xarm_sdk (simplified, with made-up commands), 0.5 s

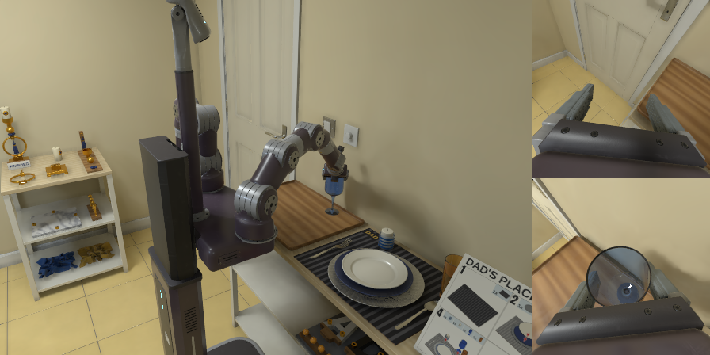R 647 130 980, 52 57 -63, 74 -67 1, 80. L 220 527 945, 73 45 -51, 55 -84 3, 94. Base. Camera -439 -1069 1674, 47 78 -40, 86 -52 0
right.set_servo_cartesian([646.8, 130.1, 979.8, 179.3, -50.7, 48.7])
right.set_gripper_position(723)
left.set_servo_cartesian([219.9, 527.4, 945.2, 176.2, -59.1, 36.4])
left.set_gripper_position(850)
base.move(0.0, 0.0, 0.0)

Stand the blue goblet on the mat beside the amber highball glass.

right.set_servo_cartesian([647.4, 97.2, 1038.9, 179.5, -50.6, 46.1])
right.set_gripper_position(633)
left.set_servo_cartesian([220.1, 527.5, 945.1, 176.2, -59.2, 36.3])
